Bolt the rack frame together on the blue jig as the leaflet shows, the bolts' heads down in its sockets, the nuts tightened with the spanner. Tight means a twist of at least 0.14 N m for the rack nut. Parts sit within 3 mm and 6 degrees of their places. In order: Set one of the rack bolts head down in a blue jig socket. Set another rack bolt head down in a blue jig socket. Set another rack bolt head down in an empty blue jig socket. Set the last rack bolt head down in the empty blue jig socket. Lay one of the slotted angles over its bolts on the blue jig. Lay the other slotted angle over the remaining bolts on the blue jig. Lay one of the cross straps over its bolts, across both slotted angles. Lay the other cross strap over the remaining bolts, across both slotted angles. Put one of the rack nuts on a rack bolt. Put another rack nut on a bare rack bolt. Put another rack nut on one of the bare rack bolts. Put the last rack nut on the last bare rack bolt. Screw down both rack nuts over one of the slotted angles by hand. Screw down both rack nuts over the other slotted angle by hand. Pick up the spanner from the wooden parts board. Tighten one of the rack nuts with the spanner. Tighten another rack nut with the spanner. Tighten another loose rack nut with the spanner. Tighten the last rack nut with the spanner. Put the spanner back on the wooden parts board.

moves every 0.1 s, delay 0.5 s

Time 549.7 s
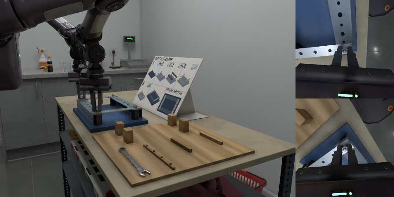C511 R454556480500600499405500531013e477459416 L423556543500600500400500495013e365441559

R499500499501500500508 L499499499500500500508
hold
hold
hold
hold
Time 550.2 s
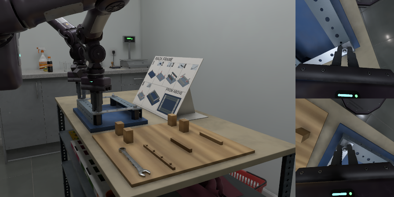C511 R454556480500600500412500548013e477460415 L423556543500600500401500512013e365440559

R500499499500496500500 L500499498500496500500
R500499499500476500500e496492504 L500499498500476500500
R500499499500454500500 L499500499500455500500
R499499498500445500500 L499500499500446500500e498512507
R499500498500444500500 L499499499500444500500
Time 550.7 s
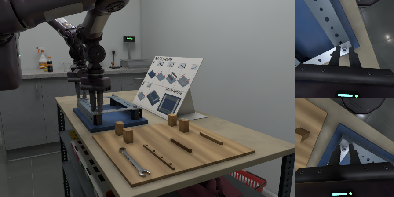C511 R454556480500600500412500547021e477460415 L423556543500600500401500511021e365440559

R500500498500443500500e493485504 L500499499500443500500
R500499498500443500500 L500499498501443500500
R499499499501444500500 L499499498501443500500
R499500499501444500500e491486504 L499499499500444500500e498511505
R500499499500444500500 L500499499500444500500
